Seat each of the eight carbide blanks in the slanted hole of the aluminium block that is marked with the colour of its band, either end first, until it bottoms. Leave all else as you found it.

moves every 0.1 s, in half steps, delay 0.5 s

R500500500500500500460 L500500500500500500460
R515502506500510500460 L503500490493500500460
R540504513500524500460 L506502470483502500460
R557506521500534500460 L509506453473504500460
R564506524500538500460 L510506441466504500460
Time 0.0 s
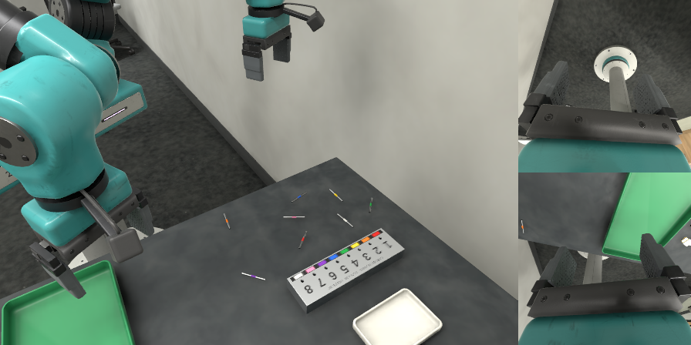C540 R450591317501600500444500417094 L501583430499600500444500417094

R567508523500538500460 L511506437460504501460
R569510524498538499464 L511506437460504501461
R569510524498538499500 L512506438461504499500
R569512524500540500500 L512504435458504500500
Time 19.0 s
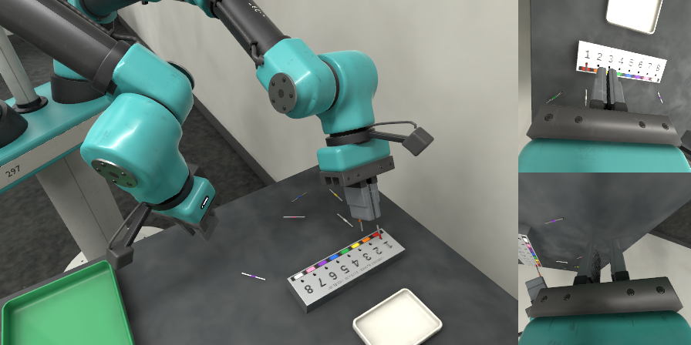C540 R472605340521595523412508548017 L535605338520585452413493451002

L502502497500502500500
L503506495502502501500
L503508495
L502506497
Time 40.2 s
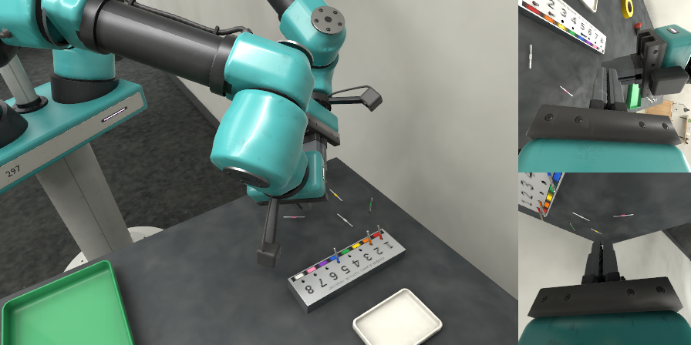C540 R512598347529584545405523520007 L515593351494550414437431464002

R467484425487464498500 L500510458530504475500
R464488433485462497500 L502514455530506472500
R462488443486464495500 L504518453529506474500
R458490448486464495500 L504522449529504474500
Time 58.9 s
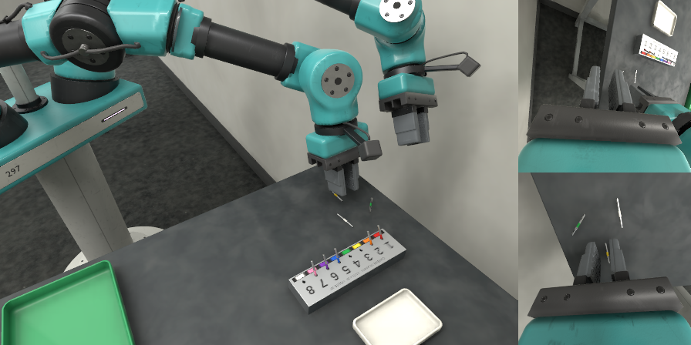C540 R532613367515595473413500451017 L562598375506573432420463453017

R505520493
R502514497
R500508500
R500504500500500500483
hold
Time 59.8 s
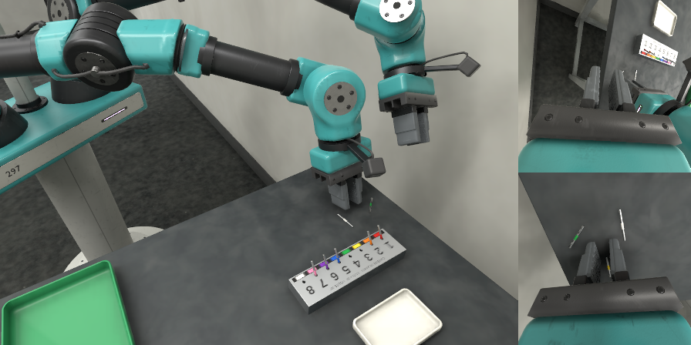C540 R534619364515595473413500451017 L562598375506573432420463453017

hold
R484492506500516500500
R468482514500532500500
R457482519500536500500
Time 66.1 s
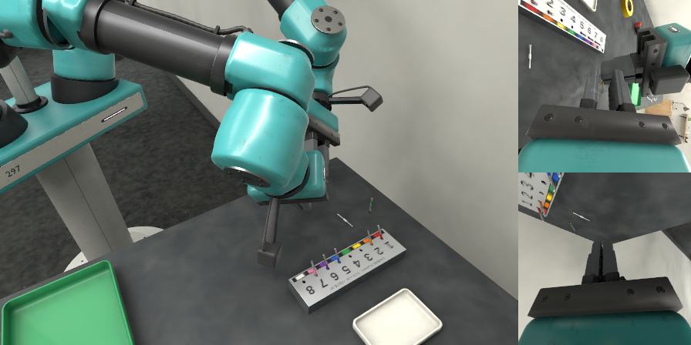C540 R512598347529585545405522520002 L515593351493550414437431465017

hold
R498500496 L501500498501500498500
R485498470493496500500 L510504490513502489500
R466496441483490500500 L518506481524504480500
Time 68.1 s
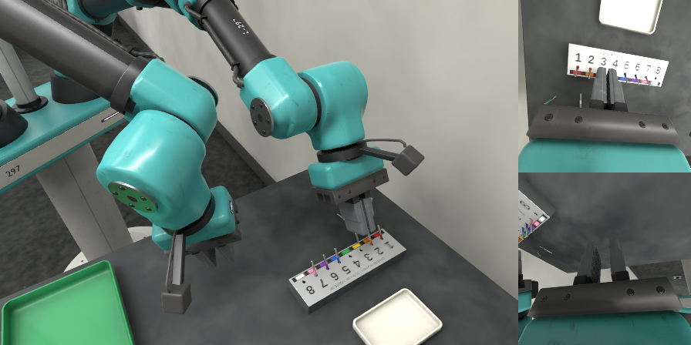C540 R482605328521596519403523491017 L531607335523586455413498452002

L505504493
L503508495502500501500
L502508497
L501506498
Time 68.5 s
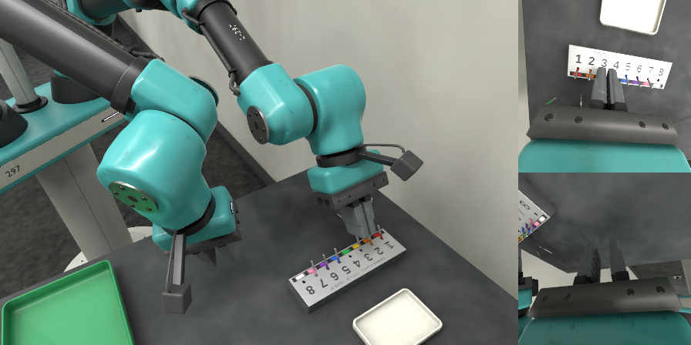C540 R482605328521596519403523491017 L532607335524586456413500451002

L500506500
L500504500
L501504498
hold
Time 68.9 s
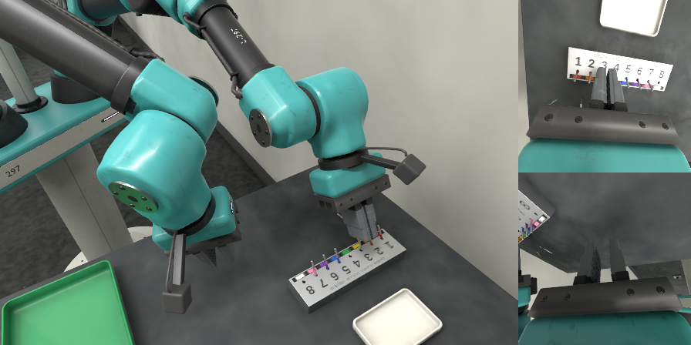C540 R482605328521596519403523491017 L532608334524587456413500452002

hold
L500500500
hold
hold
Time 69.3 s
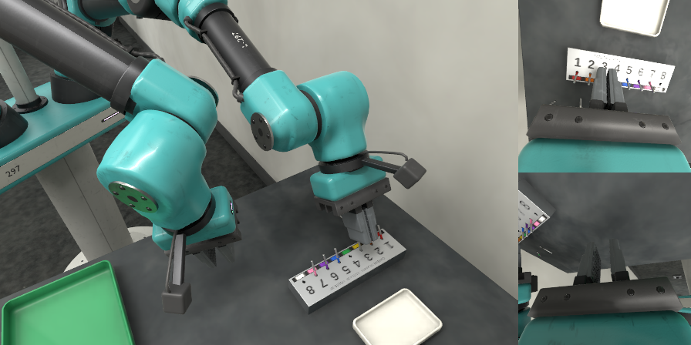C540 R482605328521596519403523491017 L532609333524587456413499452002

L502508497
L503514492
L503514492
L503508495
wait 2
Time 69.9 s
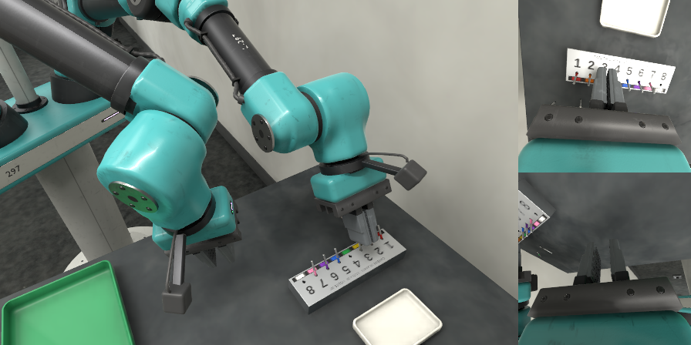C540 R482605328521596519403523491017 L532610333524587456413499452002

hold
L500500500500500500511
hold
hold
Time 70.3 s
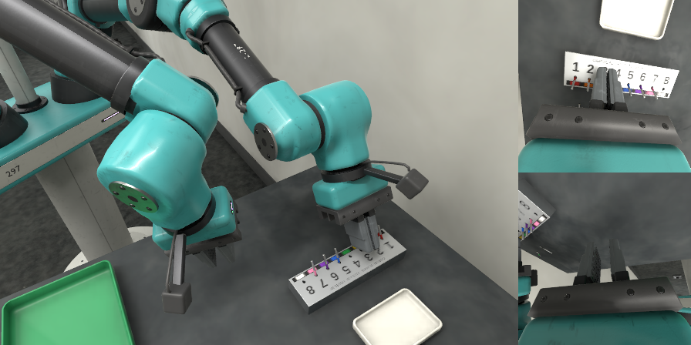C540 R482605328521596519403523491017 L533612332523587457412500452002

hold
L499488502
L495468507
R519500508494496501500 L503456520492498504504
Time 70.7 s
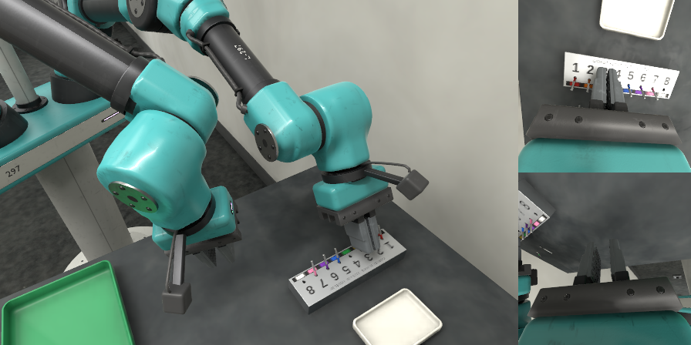C540 R482605328521596519403523491017 L533612332523587457412499452007

R553498525483488500500 L521462537481496516500
R581496541474484501500 L538472554474496523500
R592494543472482502500 L545484561471496526500
R596494544470482501500 L547496565471494526500
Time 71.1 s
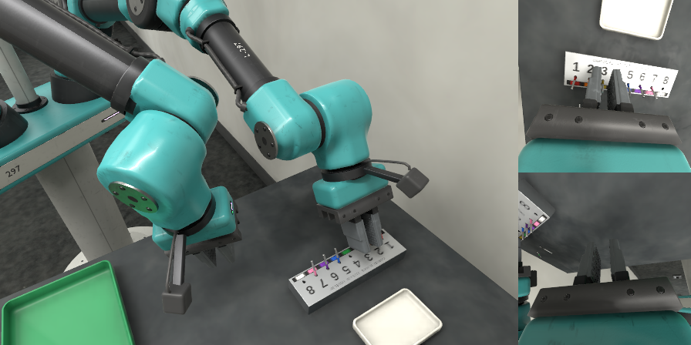C540 R482605328521596519403523491017 L533609333524587456413499452013

R598494545468482500500 L549506569471494526500
R600498546468480500500 L553506574470496525500
R599506543468480500500 L553508574470496525500
R593518539468480500500 L549506566473496525500
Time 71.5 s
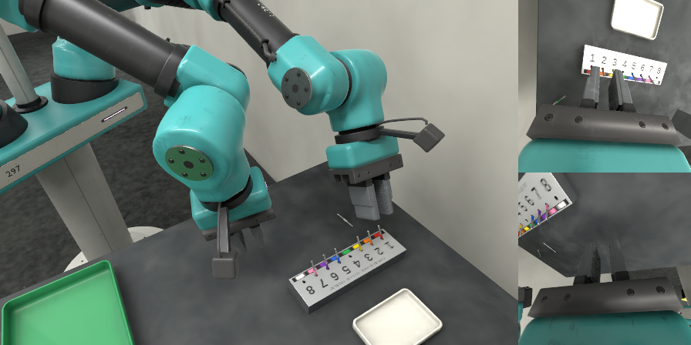C540 R494605334519598507404520479017 L538603341515582445415482450017

R582532536467478501500 L538504554476498520500
R562538527470482501500 L523502533484498513500
R541536519478486499500 L511502515
R520524507487492498500
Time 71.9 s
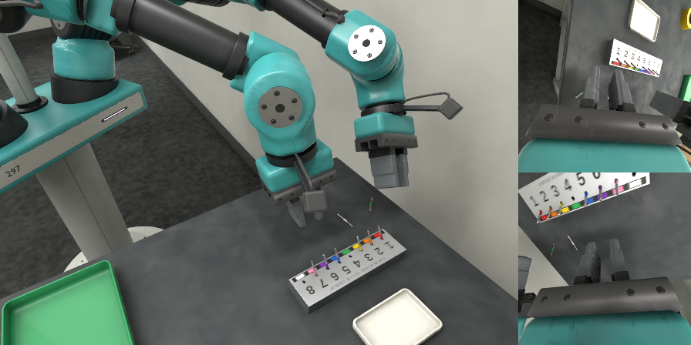C540 R518604345519597485409511459017 L550604358502568426425453454017

R508512503
hold
hold
hold
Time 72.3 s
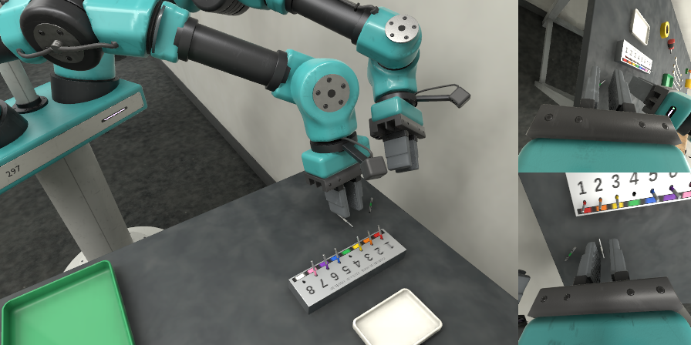C540 R532611351521592468416501446017 L556604366497558419431440460017

L500500500
hold
R501500498
hold
hold
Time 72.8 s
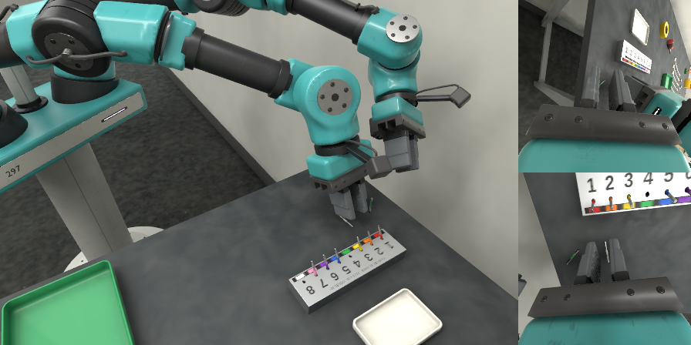C540 R533613352522591466416500445017 L556604366497558419431440460017

hold
R509512487
R516526477
R510530483
R506520492
R502514497
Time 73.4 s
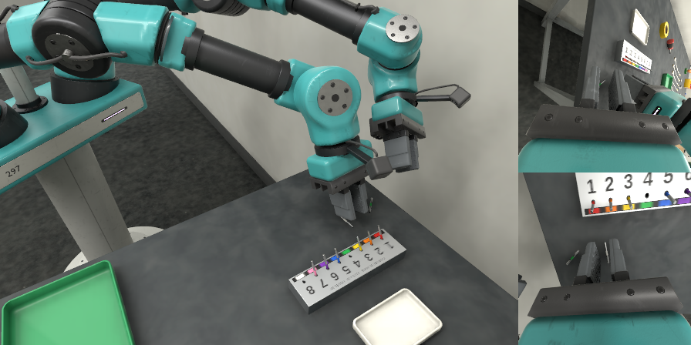C540 R533613352522591466416500445017 L556604366497558419431440460017

R501510498
hold
hold
R500504500500500500483
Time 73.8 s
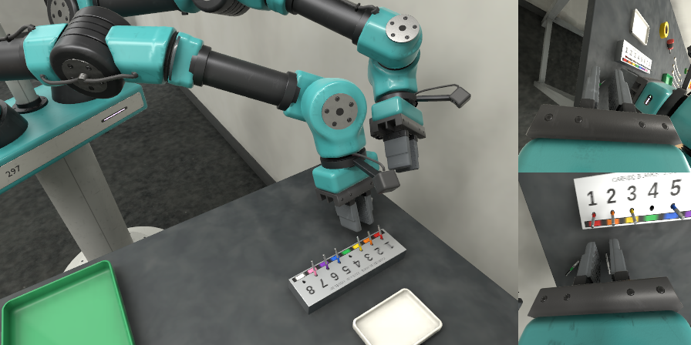C540 R535617348522591466416500445017 L556604366497558419431440460017

hold
hold
hold
L500500500
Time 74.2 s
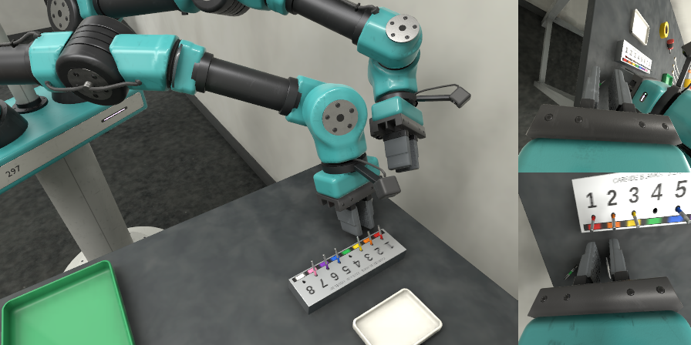C540 R535618348522591466416500445017 L556604366497558419431440460017

hold
hold
R482496502500512500500
R464486506500522500500
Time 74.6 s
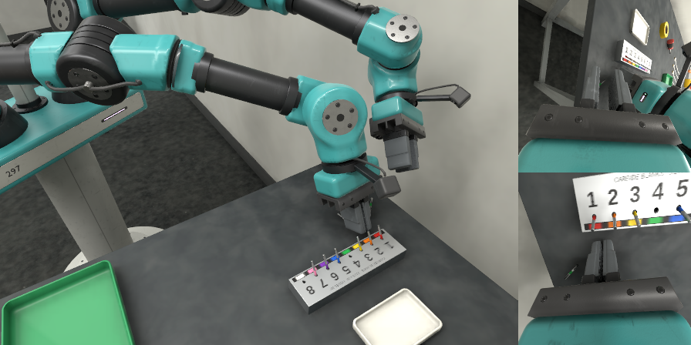C540 R535618348523591466416500445002 L556604366497558419431440460017

R450480508500528500500
R434492514502532501500
R428502515500532500500
R451506510499526502500
R478508504502518501500
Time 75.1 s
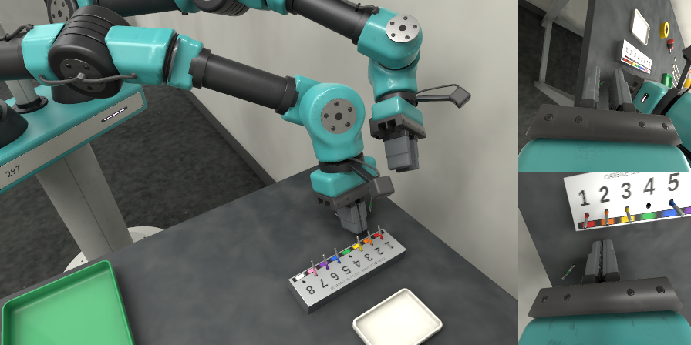C540 R533618348520591465413500450002 L556604366497558419431440460017

R493510503
R500508500500502500511
hold
hold
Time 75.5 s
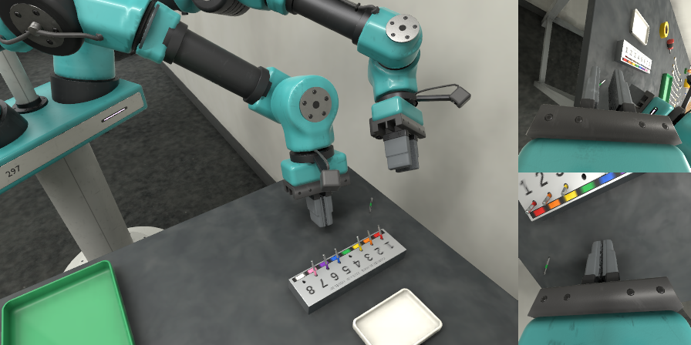C540 R519616351511591460404500473002 L556604366497558419431440460017

hold
R500500500502500501500
R500502500510500503500
R500502500519500504500
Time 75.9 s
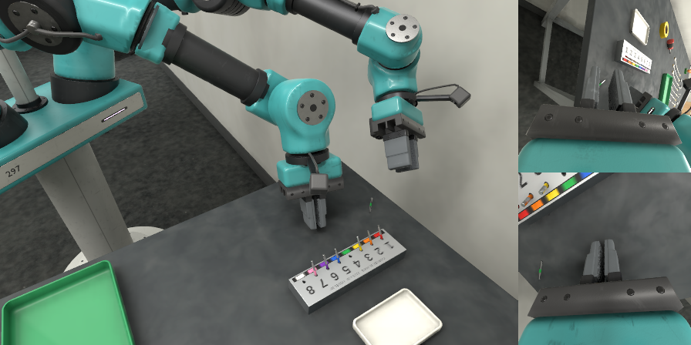C540 R518618351510591461403500477013 L556604366497558419431440460017

R500504500527500507500
R499504502533500509500
R499506502535500510500
R499506504531500508500
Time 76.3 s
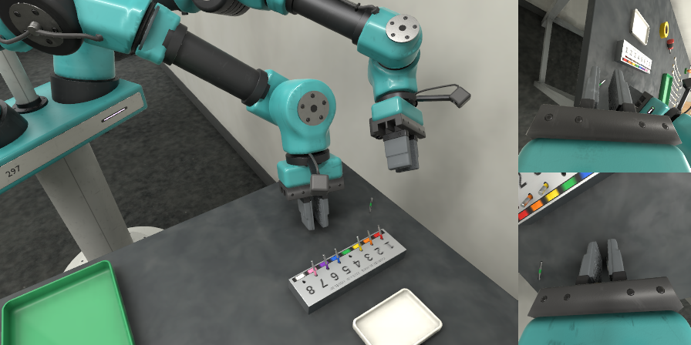C540 R518618351509593464403500477013 L556604366497558419431440460017

R501504506524500505500
R500502503515500503500
R499504502
R500504500502500501500
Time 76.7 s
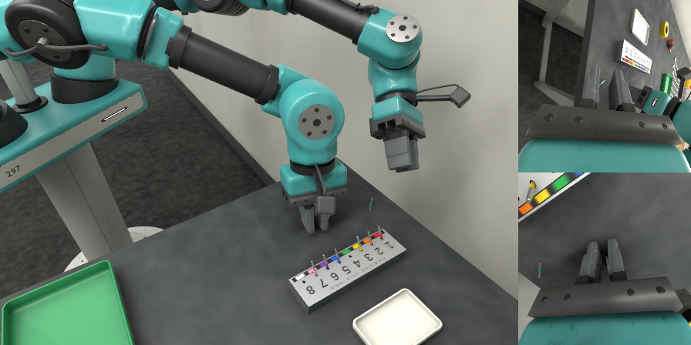C540 R518619351503599486403500477013 L556604366497558419431440460017

hold
hold
R500502500500500500487
hold
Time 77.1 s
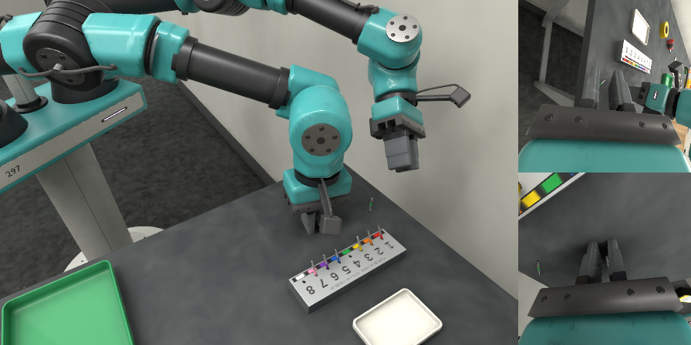C540 R518620352501600498403500476013 L556604366497558419431440460017

hold
hold
hold
hold
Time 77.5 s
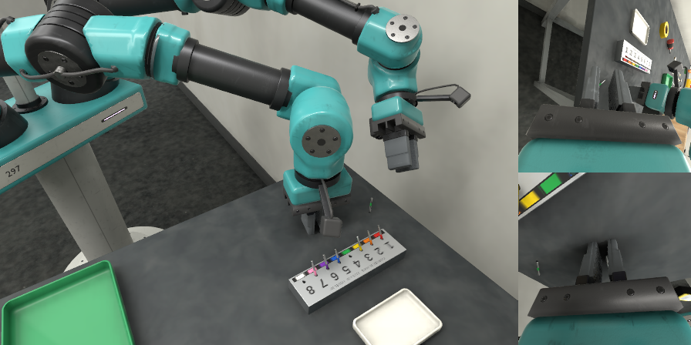C540 R518620352500600499403500476012 L556604366497558419431440460017

R498478499507506497500 L480492498499500502500
R497454498515510493500 L457482494498500503500
R496436495521514491500 L437470495496500502500
R495434494527518490500 L425464498498500503500
R491438491530520489500 L420458502497500505500
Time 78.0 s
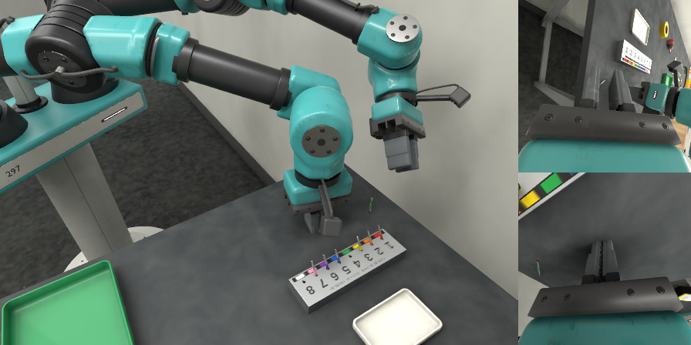C540 R518620352500600499403500476002 L556604366497558419431440460017

R490452490530520489500 L420460502497500505500
R489464487528520488500 L421462500495500504500
R488472486528520488500 L420464495495500504500
R486482485530520489500 L421474480495500507500
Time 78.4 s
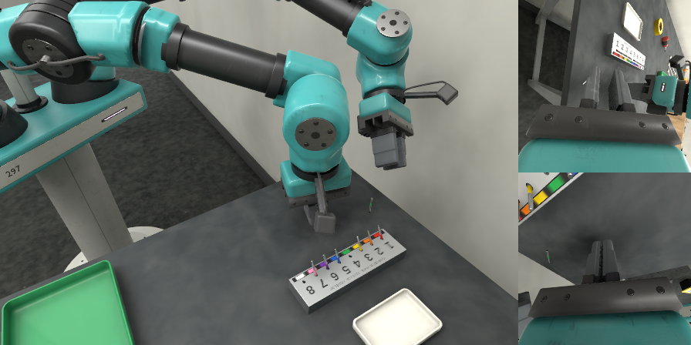C540 R517612352504600508402506483002 L548601365496557418432438461017

R488488486527518490500 L430484467495500507500
R489494487521514491500 L454498465495500504500
R493496493515508493500 L479508471496500502500
R497502498508504499500 L494510484
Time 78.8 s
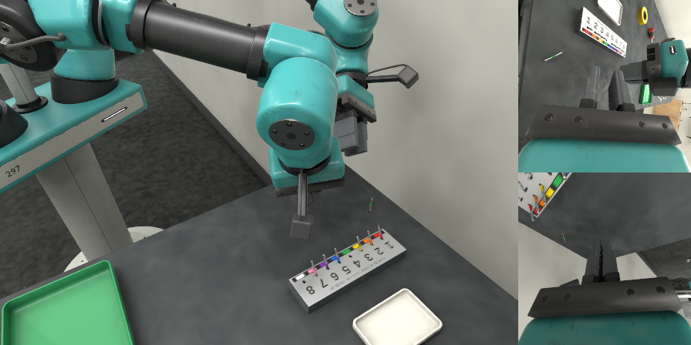C540 R515600349518594530402517503002 L528591366495553416434435462017

hold
hold
hold
L499504487
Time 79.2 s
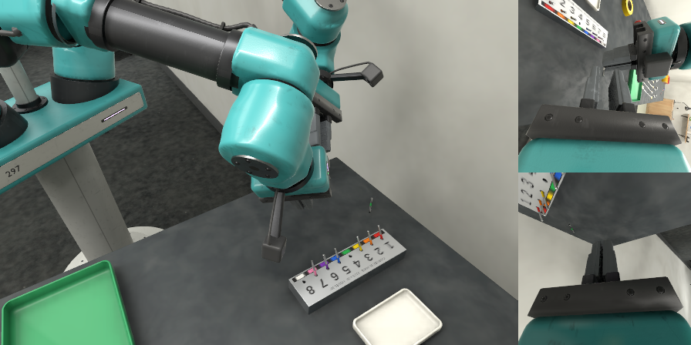C540 R513598347528586542404522518002 L516588360494551414436432464017

L497512476502500501500
L495516472
L499514477
L500510483
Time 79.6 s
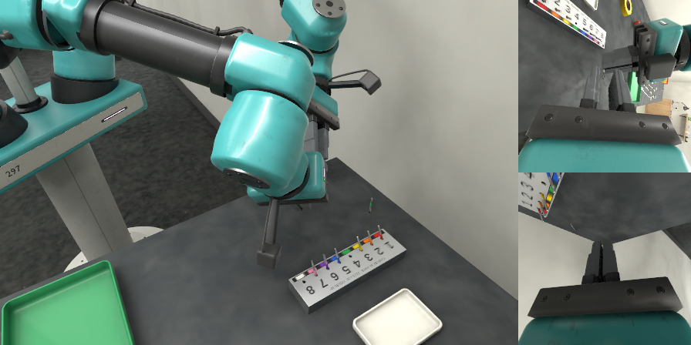C540 R512598346529584545405522520002 L515589358494550414437431465017

L500506490
L499504494
hold
hold
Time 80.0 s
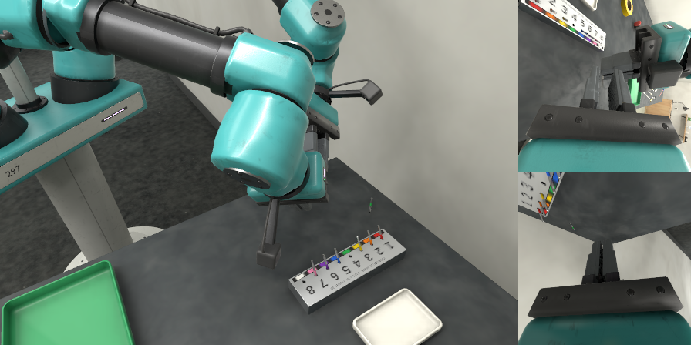C540 R512598346529584545405522520002 L515592353493551414437431464017

L500500500500500500483
hold
hold
hold
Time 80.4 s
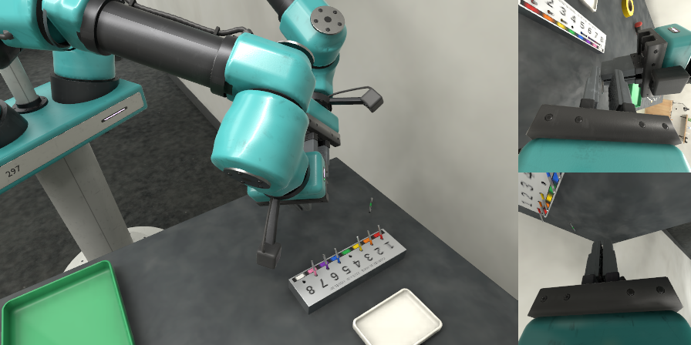C540 R512598346529584545405522520002 L515593351493551414437431464017

R500500500500500500515
hold
hold
hold
R499498494498500499500 L501500498501500498500
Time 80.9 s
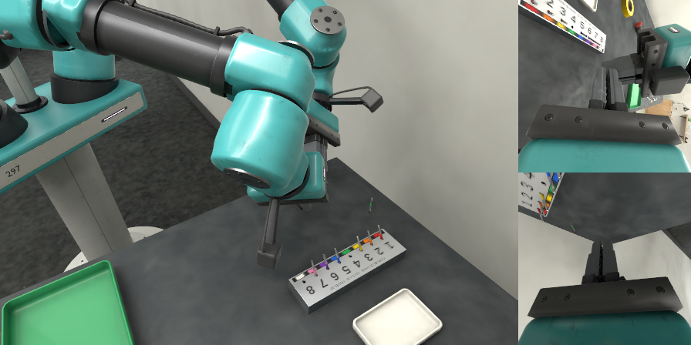C540 R512598346529584545405522520002 L515593351493551414437431464002

R494496474494494498500 L499500492507502493500
R485492448490488497500 L496502482514502488500
R473494424483482496500 L490506469520504482500
R467496412479476492500 L487510459524504480500
